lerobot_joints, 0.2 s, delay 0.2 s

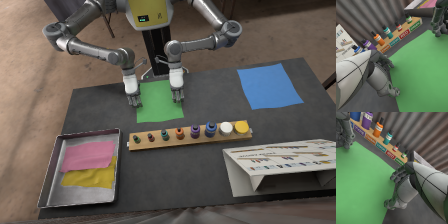R joints 84 51 -79 100 -124 70 -105, 656 -101 37, 2 0 -100, 100 0 2, 66, tips 12 10 134, 25 92 135, 6 92 135, -12 92 132. L joints 61 43 -61 116 37 -90 78, 658 98 36, 2 0 -100, -100 0 -2, 65, tips 12 -10 134, 25 -92 135, 7 -92 135, -12 -93 131. Torso joints 632. Base. Camera 1176 104 759, -50 -7 -86, 8 99 -12
{"right_j1.pos": 84.2, "right_j2.pos": 51.0, "right_j3.pos": -78.5, "right_j4.pos": 100.5, "right_j5.pos": -123.7, "right_j6.pos": 70.1, "right_j7.pos": -104.7, "right_grip.pos": 63, "right_thumb_x.pos": 11.9, "right_thumb_y.pos": 9.8, "right_thumb_z.pos": 134.1, "right_index_x.pos": 24.8, "right_index_y.pos": 92.1, "right_index_z.pos": 135.4, "right_middle_x.pos": 6.4, "right_middle_y.pos": 91.7, "right_middle_z.pos": 135.1, "right_ring_x.pos": -11.6, "right_ring_y.pos": 92.3, "right_ring_z.pos": 131.6, "left_j1.pos": 60.6, "left_j2.pos": 43.1, "left_j3.pos": -60.8, "left_j4.pos": 116.4, "left_j5.pos": 36.9, "left_j6.pos": -89.9, "left_j7.pos": 78.0, "left_grip.pos": 63, "left_thumb_x.pos": 11.9, "left_thumb_y.pos": -10.0, "left_thumb_z.pos": 134.2, "left_index_x.pos": 25.3, "left_index_y.pos": -91.5, "left_index_z.pos": 135.3, "left_middle_x.pos": 6.5, "left_middle_y.pos": -91.6, "left_middle_z.pos": 135.0, "left_ring_x.pos": -11.6, "left_ring_y.pos": -92.7, "left_ring_z.pos": 131.3, "t1.pos": 631.9, "forward.pos": 0.0, "left.pos": 0.0, "turn_left.pos": 0.0}

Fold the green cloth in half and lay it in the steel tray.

{"right_j1.pos": 82.8, "right_j2.pos": 50.3, "right_j3.pos": -79.2, "right_j4.pos": 100.3, "right_j5.pos": -125.6, "right_j6.pos": 69.3, "right_j7.pos": -103.7, "right_grip.pos": 64, "right_thumb_x.pos": 12.1, "right_thumb_y.pos": 9.8, "right_thumb_z.pos": 134.1, "right_index_x.pos": 24.8, "right_index_y.pos": 92.3, "right_index_z.pos": 135.4, "right_middle_x.pos": 6.4, "right_middle_y.pos": 91.5, "right_middle_z.pos": 135.1, "right_ring_x.pos": -11.6, "right_ring_y.pos": 91.6, "right_ring_z.pos": 131.6, "left_j1.pos": 59.6, "left_j2.pos": 42.9, "left_j3.pos": -62.3, "left_j4.pos": 115.6, "left_j5.pos": 35.0, "left_j6.pos": -88.1, "left_j7.pos": 78.6, "left_grip.pos": 63, "left_thumb_x.pos": 12.1, "left_thumb_y.pos": -10.1, "left_thumb_z.pos": 134.2, "left_index_x.pos": 25.2, "left_index_y.pos": -91.7, "left_index_z.pos": 135.3, "left_middle_x.pos": 6.5, "left_middle_y.pos": -91.0, "left_middle_z.pos": 135.1, "left_ring_x.pos": -11.5, "left_ring_y.pos": -92.9, "left_ring_z.pos": 131.3, "t1.pos": 631.4, "forward.pos": -0.1, "left.pos": 0.3, "turn_left.pos": 0.0}
